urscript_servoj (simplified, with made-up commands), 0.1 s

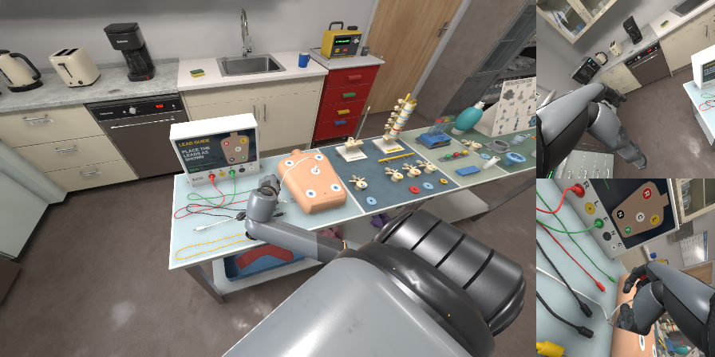R joints -8 31 -29 119 -32 -89 51, 457 -321 96, 0 -48 -88, 90 -39 21, 9, tips 17 29 107, 26 64 109, 6 44 75, -13 40 67. L joints 88 90 -39 108 95 -97 42, 521 294 598, 0 0 -100, -100 0 0, 96, tips 17 13 122, 29 -106 123, 6 -107 125, -18 -107 121. Torso joints 708. Base. Head -36 47. Camera 114 -46 662, 55 -40 -74, -59 -81 0
right: servoj([-0.1311, 0.5409, -0.5053, 2.0777, -0.5516, -1.5555, 0.8826])
right: rq_move(231)
right: set_thumb([0.017, 0.029, 0.107])
right: set_index([0.026, 0.064, 0.109])
right: set_middle([0.006, 0.044, 0.075])
right: set_ring([-0.013, 0.040, 0.067])
left: servoj([1.5355, 1.5700, -0.6889, 1.8854, 1.6542, -1.6983, 0.7347])
left: rq_move(0)
left: set_thumb([0.017, 0.013, 0.122])
left: set_index([0.029, -0.106, 0.123])
left: set_middle([0.006, -0.107, 0.125])
left: set_ring([-0.018, -0.107, 0.121])
set_torso([0.708])
set_base([0.000, 0.000, 0.0000])
set_head([-0.6251, 0.8278])

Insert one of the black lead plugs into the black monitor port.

right: servoj([-0.0467, 0.4706, -0.5641, 1.9198, -0.6295, -1.6814, 0.9021])
right: set_thumb([0.017, 0.028, 0.107])
right: set_middle([0.006, 0.044, 0.074])
right: set_ring([-0.013, 0.040, 0.066])
set_base([0.000, 0.000, -0.0004])
